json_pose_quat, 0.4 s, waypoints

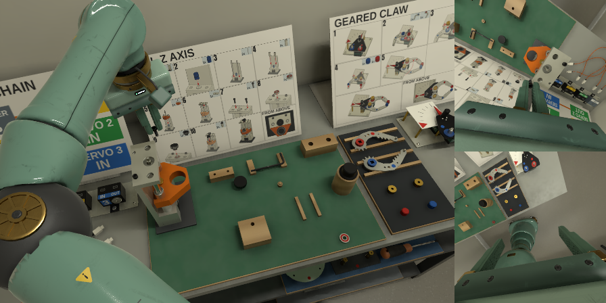R 423 -199 426, 0 0 -100, 0 -100 0, 110. L 530 473 283, 0 0 -100, -47 89 0, 9. Base. Camera 137 304 737, 58 5 -82, -2 -100 -7
{"right": {"position": [0.423, -0.199, 0.426], "rotation": [0.000, -1.000, 0.000, 0.002], "gripper": 0.110}, "left": {"position": [0.530, 0.473, 0.283], "rotation": [0.001, 0.240, -0.971, 0.001], "gripper": 0.009}, "base": [0.000, 0.000, 0.000]}

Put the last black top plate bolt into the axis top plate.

{"left": {"position": [0.518, 0.510, 0.292], "rotation": [0.001, 0.428, -0.904, 0.002], "gripper": 0.000}}
